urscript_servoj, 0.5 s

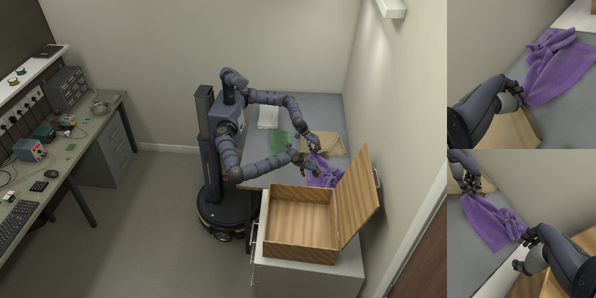R joints 96 66 -91 105 85 -54 14, 572 -273 142, 6 4 -100, 89 45 7, 39, tips 15 20 124, 21 74 125, 4 74 125, -12 75 121, -28 77 109. L joints 75 21 -76 99 43 -86 67, 573 3 69, 0 0 -100, -99 11 0, 0, tips 16 -51 123, 22 -65 125, 3 -65 124, -13 -61 122, -27 -63 109. Torso joints 591. Base. Camera 547 -1621 1517, -24 70 -67, 96 27 -7
servoj([1.6840, 1.1555, -1.5934, 1.8303, 1.4755, -0.9375, 0.2526]) # right
rq_move(151) # right
set_thumb([0.015, 0.020, 0.124]) # right
set_index([0.021, 0.074, 0.125]) # right
set_middle([0.004, 0.074, 0.125]) # right
set_ring([-0.012, 0.075, 0.121]) # right
set_little([-0.028, 0.077, 0.109]) # right
servoj([1.3061, 0.3581, -1.3309, 1.7302, 0.7445, -1.4996, 1.1765]) # left
rq_move(255) # left
set_thumb([0.016, -0.051, 0.123]) # left
set_index([0.022, -0.065, 0.125]) # left
set_middle([0.003, -0.065, 0.124]) # left
set_ring([-0.013, -0.061, 0.122]) # left
set_little([-0.027, -0.063, 0.109]) # left
set_torso([0.591])
set_base([0.000, 0.000, 0.0000])

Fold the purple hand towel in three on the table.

servoj([1.2861, 0.4582, -1.3094, 1.8516, 0.7528, -1.5375, 1.2019]) # left
set_thumb([0.020, -0.083, 0.103]) # left
set_index([0.020, -0.044, 0.117]) # left
set_middle([0.005, -0.059, 0.121]) # left
set_little([-0.028, -0.063, 0.109]) # left
set_base([0.000, 0.000, -0.0001])
